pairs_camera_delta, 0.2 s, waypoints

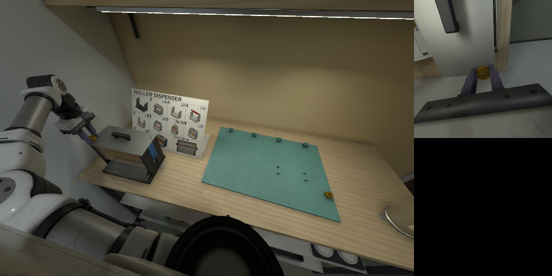R -485 0 582, 0 69 72, -12 71 -69, 27. Base. Head 14 46. Camera 605, 0 -69 -72

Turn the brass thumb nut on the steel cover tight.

position x=+0 y=+2 z=+1 rotation rx=+0.0 ry=+19.1 rz=+19.8 grip=-27 | base forward=+0 left=+0 turn_left=+0.0 | head pan=-0.3 tilt=+0.0
